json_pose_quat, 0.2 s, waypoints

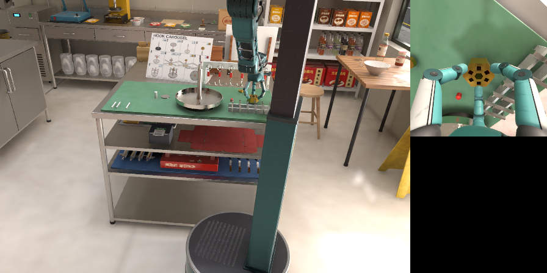R 98 -538 857, 1 0 -100, -24 97 0, 50, tips 0 -33 152, 29 17 152, -29 17 152. Base. Camera -189 1199 1558, 27 -83 -49, -94 -33 4
{"arm": {"position": [0.098, -0.538, 0.857], "rotation": [0.003, -0.122, 0.993, -0.001], "gripper": 0.050, "thumb": [0.000, -0.033, 0.152], "index": [0.029, 0.017, 0.152], "middle": [-0.029, 0.017, 0.152]}, "base": [0.000, 0.000, 0.000]}

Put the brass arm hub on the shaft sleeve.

{"arm": {"position": [0.098, -0.538, 0.859], "rotation": [0.003, -0.122, 0.993, -0.002], "gripper": 0.035, "thumb": [0.000, -0.008, 0.142], "index": [0.000, 0.000, 0.137], "middle": [0.002, -0.001, 0.136]}}
